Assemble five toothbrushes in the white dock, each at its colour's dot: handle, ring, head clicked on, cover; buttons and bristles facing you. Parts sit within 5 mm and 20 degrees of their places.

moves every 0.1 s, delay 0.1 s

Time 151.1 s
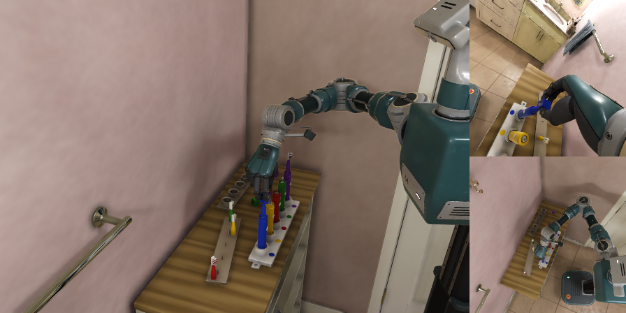C528 R525656488499600500453499412014t515531624i525559625m506560625r490542556l478542551e594609566

hold
R502501499501504499500
R502500499500507499500
R502500499500506500500
hold
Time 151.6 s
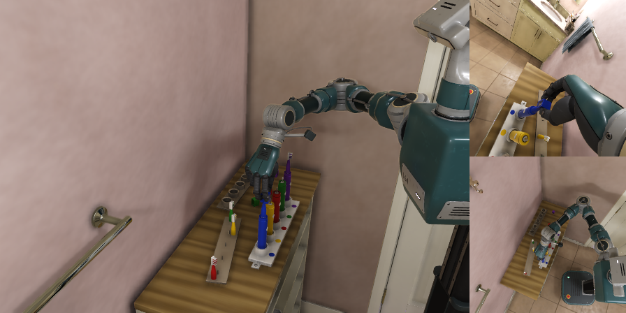C528 R525656488500600500449500414014t516530624i524559625m507560625r490543556l478542551e594609566

hold
hold
Rt503520493i497490496m499492496
R501500499t501507498i499497499m500497499
Rt500499500i500501500m500501500
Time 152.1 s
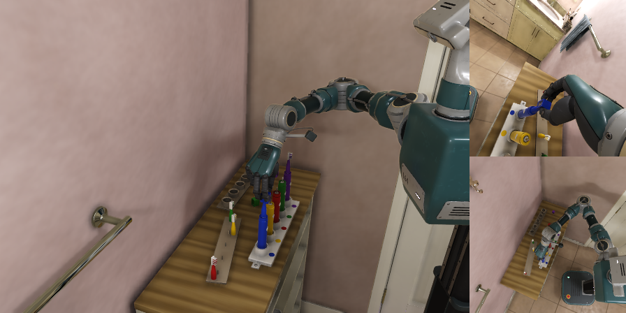C528 R525656489500600500447500415014t516530624i524559625m507560625r490543556l478542551e595609566

Rt500499500i501501500m500501500
Rt500498500i500502500m500502500
Rt500498500i500502500m500502500
Rt500495500i500507500m500507500r500499501l500499501
Rt500491500i500512500m500511500r500500503
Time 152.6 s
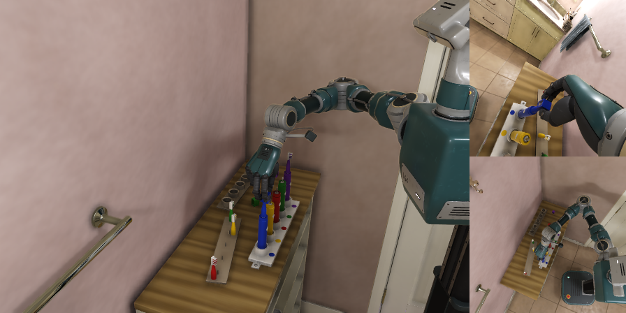C528 R525656489500600500447500415020t515527624i524562625m507562625r490543556l478542551e595609566

Rt500493500r500499504l500499504
Rm499505500r500497504
Rt500499500m499502500r500498506l501499506
Rr500500504l501500503
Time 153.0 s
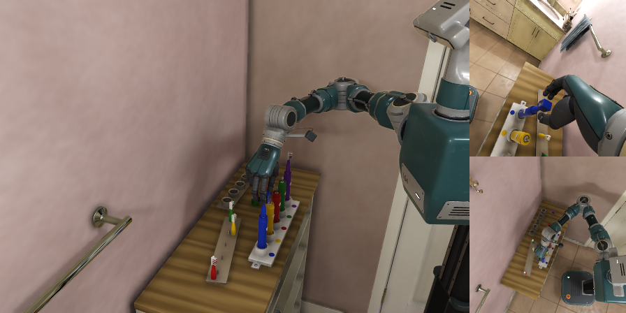C528 R525656489500600500447500415038t515520624i524573626m507573625r490541560l478540554e595609566

Ri499500500r500501503l500500503
Rr500500502l500500502
R501498498
R501493498
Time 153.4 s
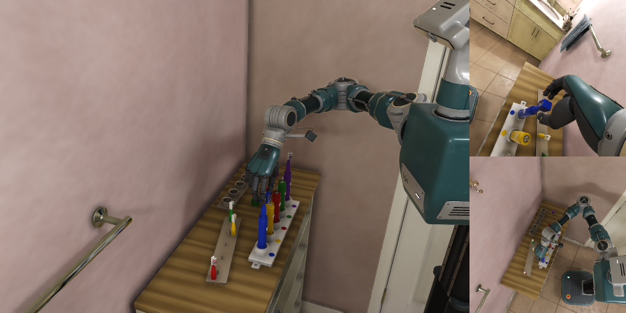C528 R525656489500600500447500415039t515519624i524574625m506574625r490541565l478540558e595609566

R500487498r500500501l501499501
R494478494500498500500
R485475487500496500500e478500494
R472487479500494500500e462506486
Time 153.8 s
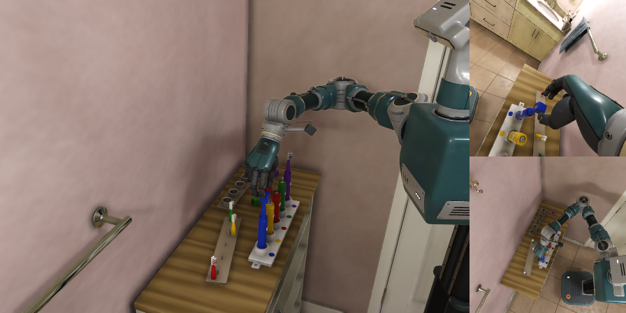C528 R523650487499600500448500414039t515519624i523574625m506574625r490540566l479539560e593608566

R463505473500493500500
R462524472500493500500
R465533475500494500500
R470540478501494500500
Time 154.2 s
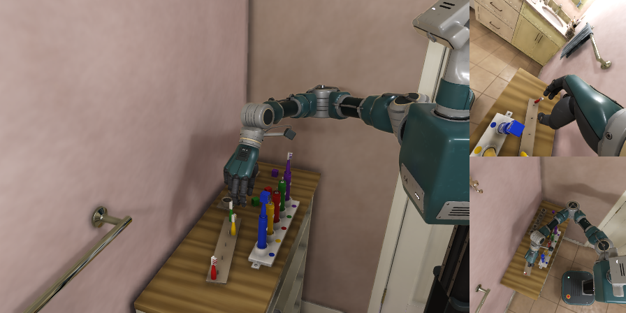C528 R509654477500600500456500410039t515519624i523574625m506574625r490540566l479539560e576613558

R472542479501494501500
R472544478500493501500
R472543479500494501500
R475541481500495501500
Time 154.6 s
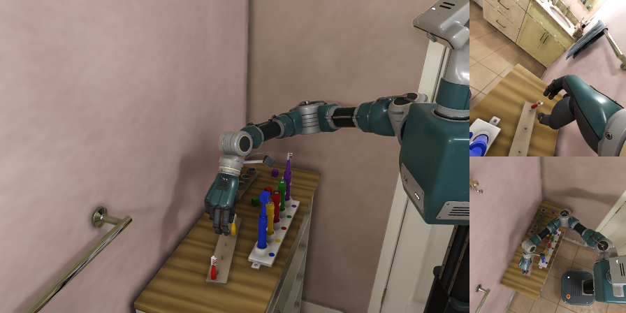C528 R497671469501600500465500406039t515519624i523574625m506574625r490540566l479539560e565623547

R480537485500495501500
R488528490
R494518495
R499508498500500501500
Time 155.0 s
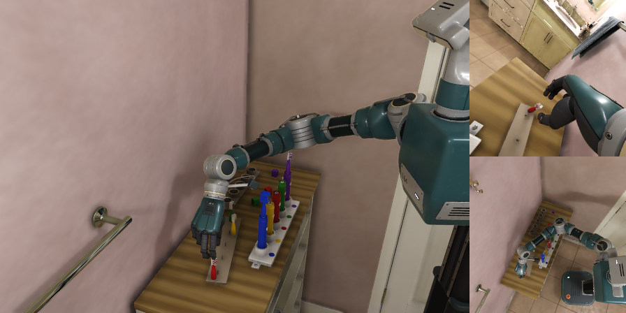C528 R489684464501600500470500405039t515519624i523574625m506574625r490540566l479539560e558630537

hold
hold
R501504499t500503500i500497500m500497500e498499499
R500510499i500498500m500498500
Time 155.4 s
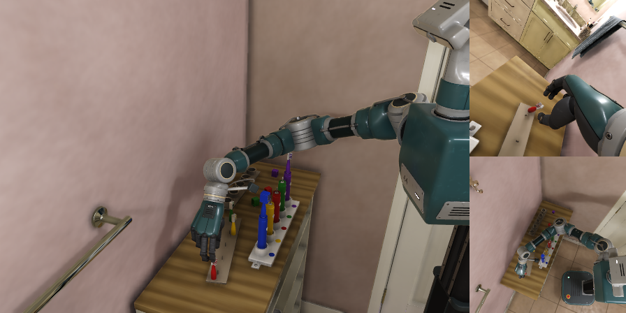C528 R489686463500600500470500405039t515520624i523574625m506574625r490540566l479539560e558631536

R500519499t501512498i500494499m500494498r500500498l500501498
R501525498t500501500i500499500m500499500r500499500l500501500
R502528498t500509498i500495499m500495499r500500499l500500499
R501527499t499496501i500501500m500501501r500500501l500500501
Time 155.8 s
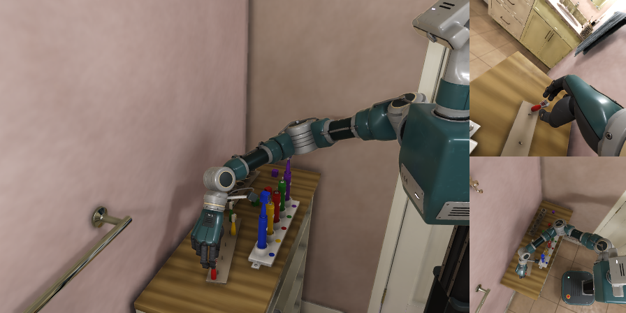C528 R489695463500600500470500405028t516526624i523570625m506570625r490540565l479540559e558633535

R501522500
R501515499l500500501
R501507499
hold
